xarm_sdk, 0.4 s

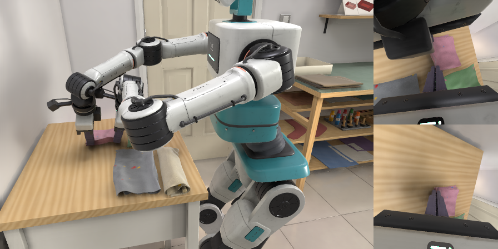R 560 -31 823, 13 -44 -89, 10 -89 45, 3. L 469 -43 823, 29 -42 -86, 1 -90 44, 3. Base. Camera 292 841 1270, -7 -91 -41, -100 8 0
right.set_servo_cartesian([559.9, -31.0, 822.8, 153.0, -3.9, 8.3])
right.set_gripper_position(17)
left.set_servo_cartesian([468.8, -43.4, 822.6, 152.8, -15.1, 8.2])
left.set_gripper_position(20)
base.move(0.0, 0.0, 0.0)

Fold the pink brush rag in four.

right.set_servo_cartesian([560.5, -32.1, 824.2, 153.0, -3.9, 8.3])
right.set_gripper_position(117)
left.set_servo_cartesian([469.4, -44.3, 823.7, 152.8, -15.1, 8.2])
left.set_gripper_position(120)
